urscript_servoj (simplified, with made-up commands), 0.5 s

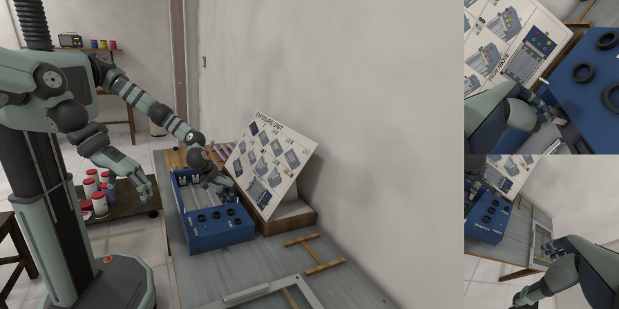R joints 138 56 37 134 51 24 -23, 441 -251 1059, 1 0 -100, 100 1 1, 81, tips 13 -8 104, 18 87 105, 3 87 105, -11 87 102. L joints 56 1 116 49 38 70 -61, 612 42 860, 1 0 -100, -86 -51 0, 0, tips 13 -34 102, 14 -45 103, 5 -36 63, -8 -34 56. Torso joints 837. Base. Camera 741 -670 1376, -14 90 -42, 98 17 4
right: servoj([2.4083, 0.9695, 0.6515, 2.3376, 0.8948, 0.4115, -0.4041])
right: rq_move(0)
right: set_thumb([0.013, -0.008, 0.104])
right: set_index([0.018, 0.087, 0.105])
right: set_middle([0.003, 0.087, 0.105])
right: set_ring([-0.011, 0.087, 0.102])
left: servoj([0.9838, 0.0164, 2.0238, 0.8483, 0.6655, 1.2259, -1.0612])
left: rq_move(255)
left: set_thumb([0.013, -0.034, 0.102])
left: set_index([0.014, -0.045, 0.103])
left: set_middle([0.005, -0.036, 0.063])
left: set_ring([-0.008, -0.034, 0.056])
set_torso([0.837])
set_base([0.000, 0.000, 0.0000])

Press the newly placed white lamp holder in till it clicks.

right: servoj([2.4093, 0.9667, 0.6535, 2.3335, 0.8954, 0.4058, -0.4037])
right: set_middle([0.003, 0.088, 0.105])
left: servoj([1.1519, -0.0646, 1.6919, 0.6588, 0.9346, 0.9295, -0.6310])
left: rq_move(253)
left: set_thumb([0.014, -0.040, 0.100])
left: set_index([0.015, -0.041, 0.102])
left: set_middle([0.005, -0.036, 0.058])
left: set_ring([-0.008, -0.034, 0.051])
set_torso([0.835])
set_base([0.000, 0.000, -0.0005])
